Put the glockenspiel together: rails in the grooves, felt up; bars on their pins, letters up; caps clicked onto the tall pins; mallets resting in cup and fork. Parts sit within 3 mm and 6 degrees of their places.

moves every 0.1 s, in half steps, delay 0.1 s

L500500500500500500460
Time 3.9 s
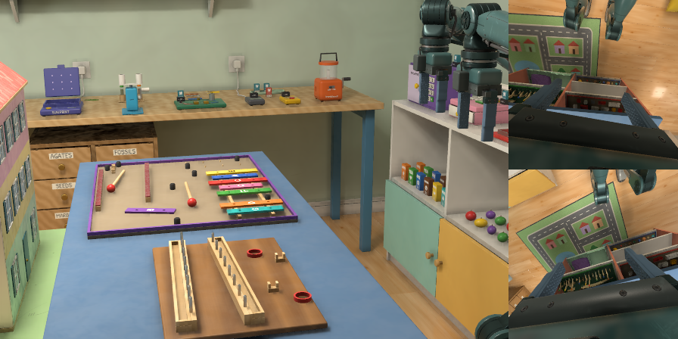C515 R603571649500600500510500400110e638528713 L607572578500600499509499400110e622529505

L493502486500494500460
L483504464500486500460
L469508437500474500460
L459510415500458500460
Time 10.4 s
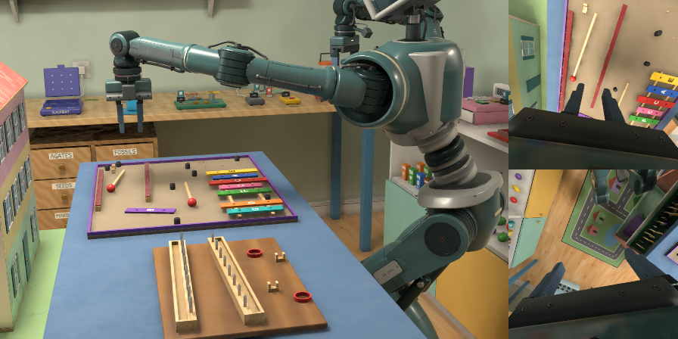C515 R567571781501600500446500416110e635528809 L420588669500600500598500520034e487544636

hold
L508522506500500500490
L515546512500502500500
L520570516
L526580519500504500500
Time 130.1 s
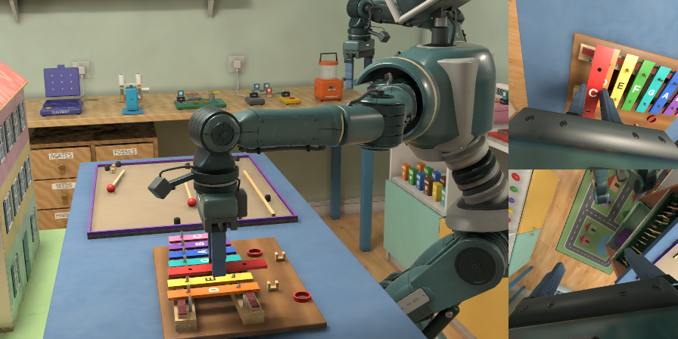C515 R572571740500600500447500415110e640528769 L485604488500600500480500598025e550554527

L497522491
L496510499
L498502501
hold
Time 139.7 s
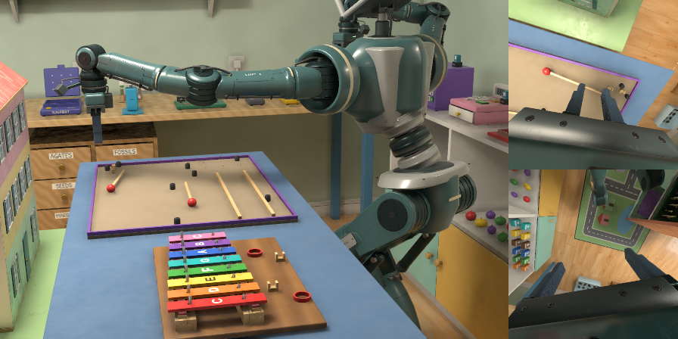C515 R575571825500600500428500431110e647528835 L394597689500600500476500597031e466559668

B527481486
B520485490
B513490493
B506496497
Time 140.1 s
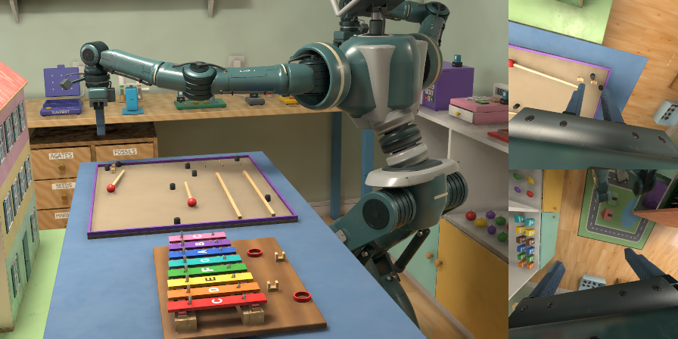C515 R577571839501600500425500433110e650528847 L391597710500600500480500598031e462559688

hold
hold
hold
hold
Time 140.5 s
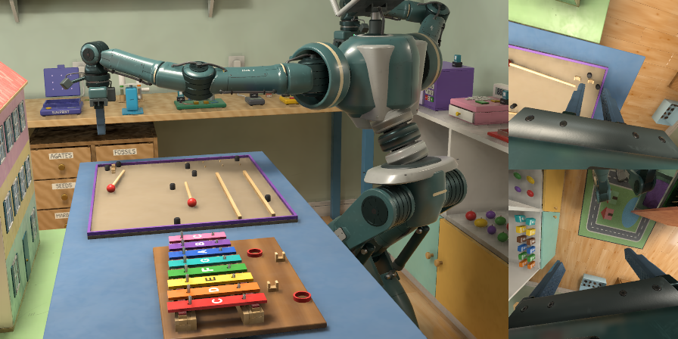C515 R577571839501600500425500434110e651528849 L391597711500600500480500598031e461559691

hold
hold
L507524495
L512546492
L511550490500498500500
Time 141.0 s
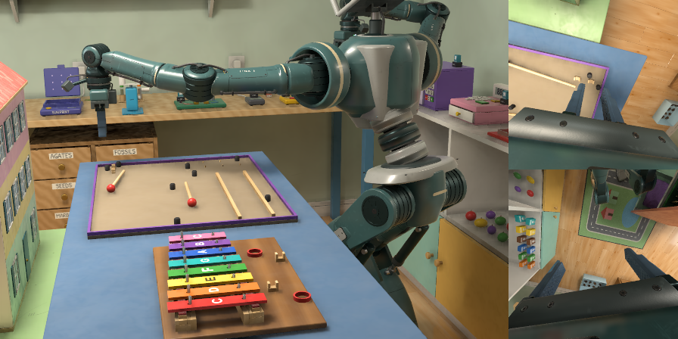C515 R578571839501600500425500434110e651528849 L392602710500600500480500598031e462561687

L511538494
L505520496
L501506497
L500500500
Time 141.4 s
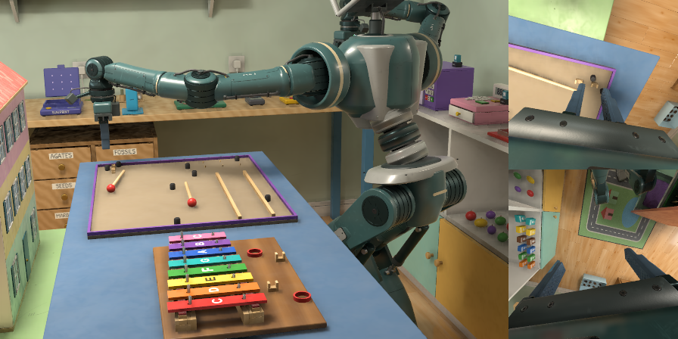C515 R577571839501600500425500434110e651528849 L393607709500600500480500598031e463563684

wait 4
L499500498
hold
hold
hold
L500526500500500500495
L500550500
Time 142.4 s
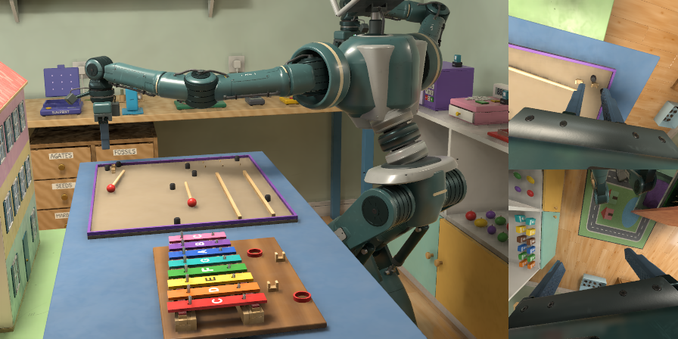C515 R578571839501600500425500434110e651528849 L393608709500600500480500598031e463563683

L499560498
L497556499
L498546501
L500534500
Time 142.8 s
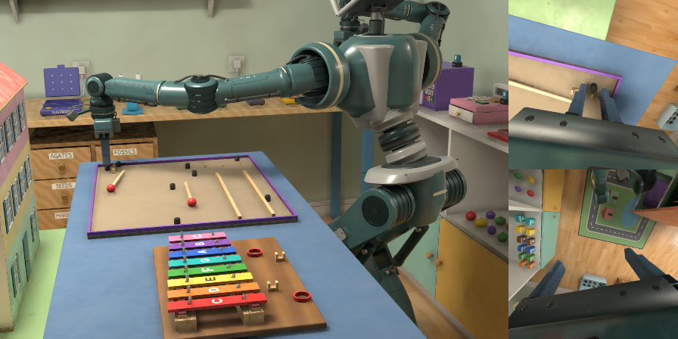C515 R577571839501600500425500434110e651528849 L393621709501600500480500598026e464567683

L499516498
hold
L500500500
hold
L500500500
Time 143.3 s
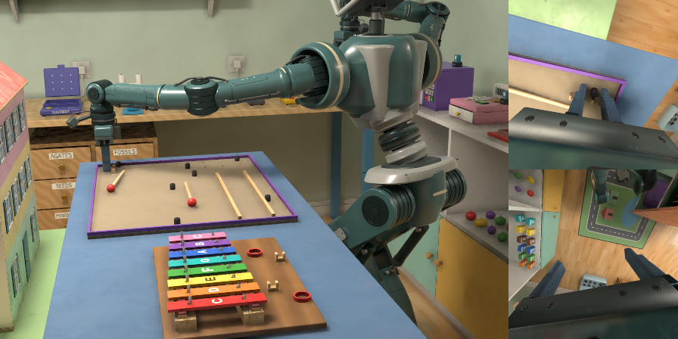C515 R578571839501600500425500434110e651528849 L393623708500600500480500598026e464568683

hold
hold
L500500500500500500474
hold
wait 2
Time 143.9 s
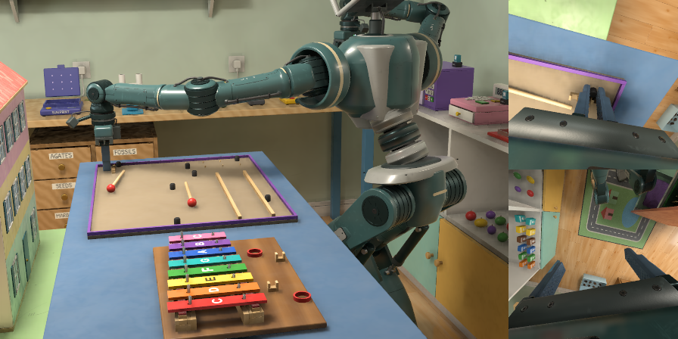C515 R578571839501600500425500434110e651528849 L393623708500600500480500598013e464568683

hold
hold
L500486500
L500464500
L503436497
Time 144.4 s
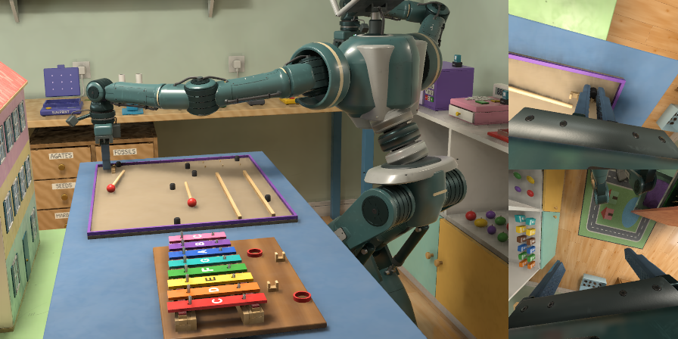C515 R577571839501600500425500434110e651528849 L393620708500600500480500598013e464567683

L507410491
L519404470
L537418443
L551444416
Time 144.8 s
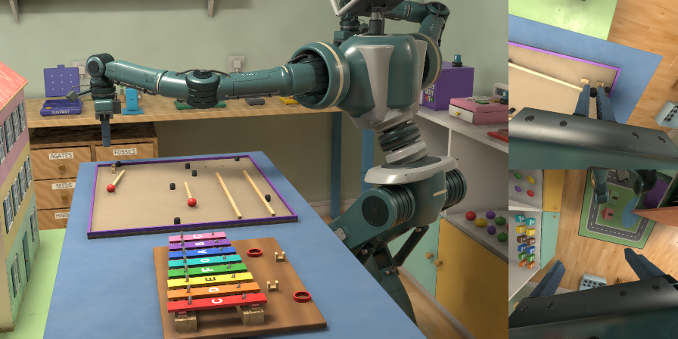C515 R578571840501600500425500434110e651528849 L396603704500600500480500598013e464563680

L561472402
L567494396
L569500395
L567500396502502499500e579468417
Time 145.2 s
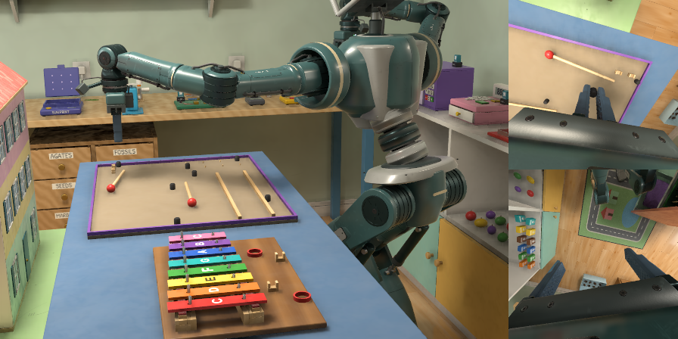C515 R577571839501600500425500434110e651528849 L409597683500600500479500598013e476558659

L567500396e581472429
L567502394e583476439
L567502394e581482448
L567500396e578488456
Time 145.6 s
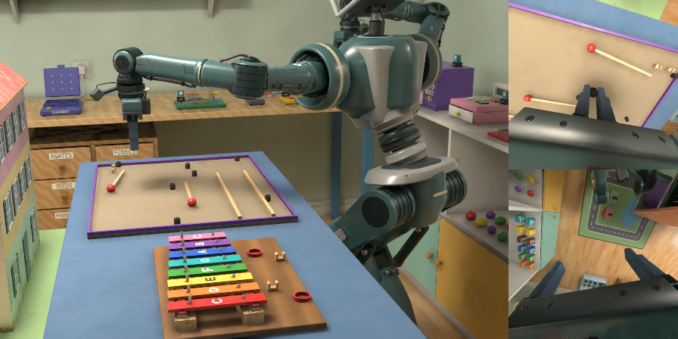C515 R578571839501600500425500434110e651528849 L424597660500600500480500598013e494552643

L565500397e580490463
L562502400498500501500e572494470
L557500408
L549500421
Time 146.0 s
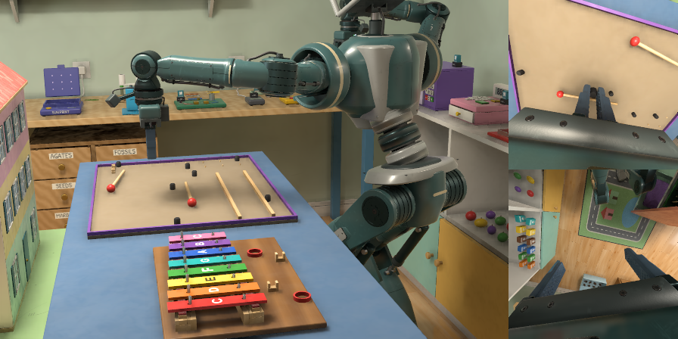C515 R578571839500600500425500434110e651528849 L438597639500600500480500598013e511550635

L543500434
L533500450
L523500462
L513500476
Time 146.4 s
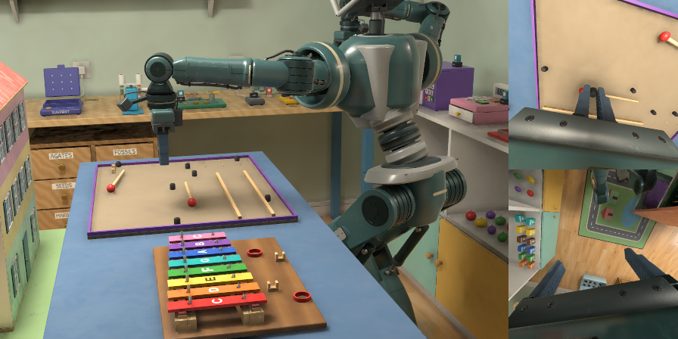C515 R578571839501600500425500434110e651528849 L447597626500600500481500598013e521548632

L506500492
hold
L500500500
hold
B497502500
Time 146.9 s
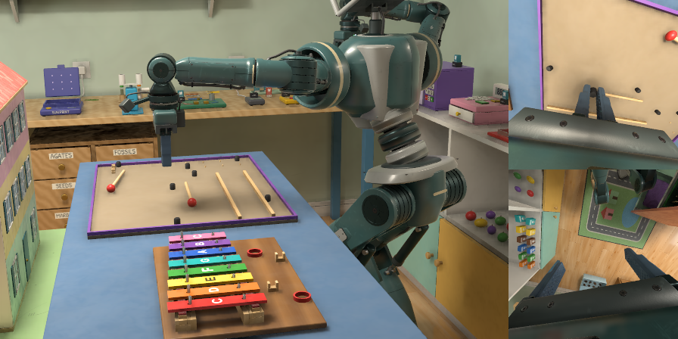C515 R578571839501600500425500434110e651528849 L448597624500600500481500598013e523548632

B490506500
B480511501
B469517501
B460523501
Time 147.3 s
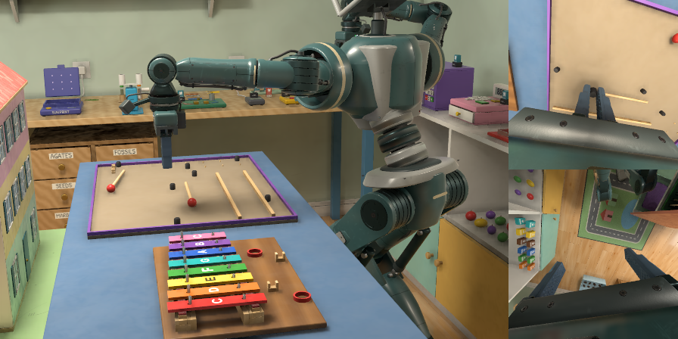C515 R579571833501600500425500433110e652528844 L449597617500600500480500598013e524548628

B452527501
B447530501
B444531501
B443532501
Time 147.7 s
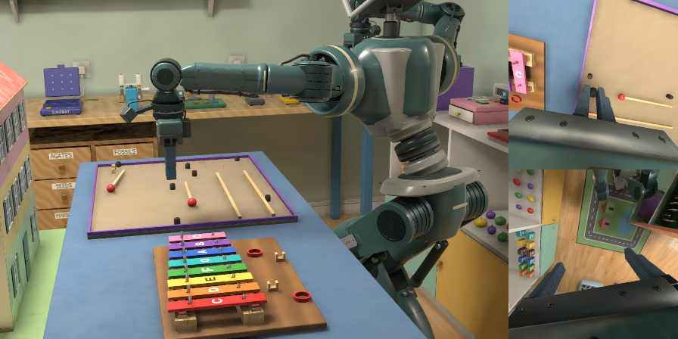C515 R584571809501600500426500433110e656528822 L455597593500600500480500598013e529548605

B444531502
B448530502
B453527501
B460522501
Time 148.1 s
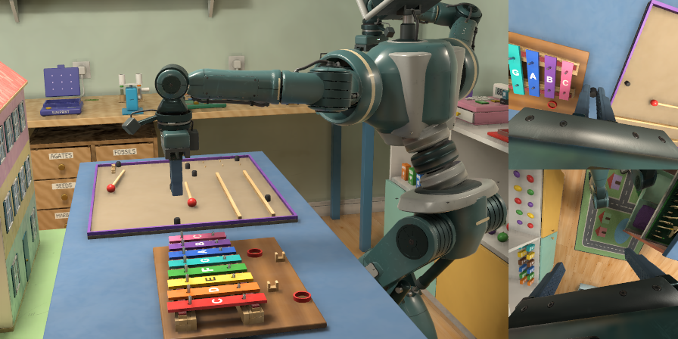C515 R589571783500600500426500433110e661528796 L461597566500600500480500598013e535548578

B468517501
B478512501
B489506500
hold
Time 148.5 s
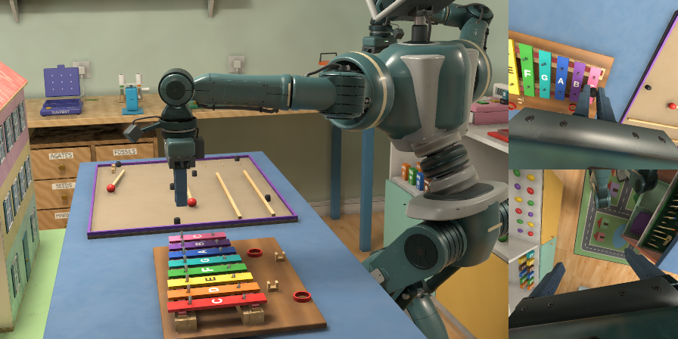C515 R592571768500600500426501433110e665528779 L465598551500600500479500598013e539548561

hold
hold
hold
hold
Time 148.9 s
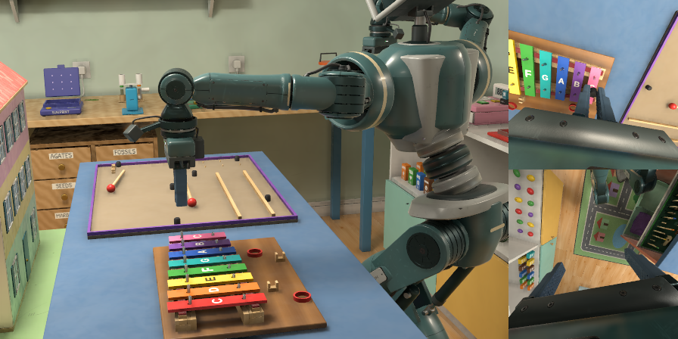C515 R592571769501600500426500433110e665528779 L465597552500600500479500598013e539548561

hold
L499520498
L499540498
L499544498500502500500
L499534498
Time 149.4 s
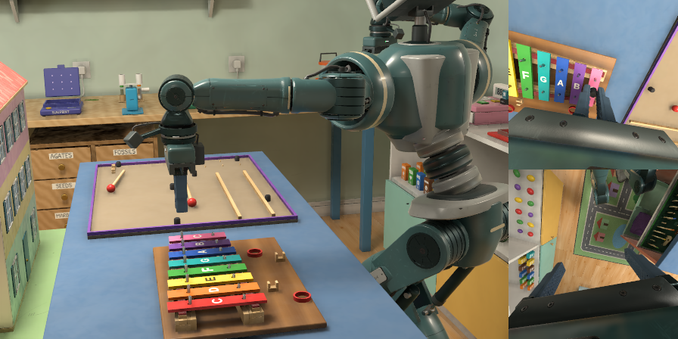C515 R592571769501600500426500433110e665528779 L465601552500600500479500598013e539549561

L499518498
hold
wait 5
L499500503
hold
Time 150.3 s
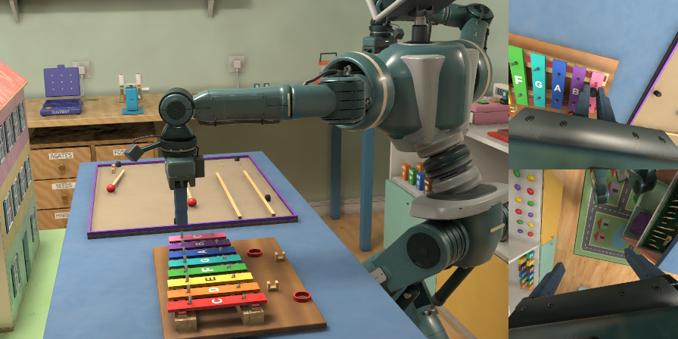C515 R592571769501600500426500433110e665528779 L464606551500600500480500598013e539551561

hold
hold
L499510504
L496518508
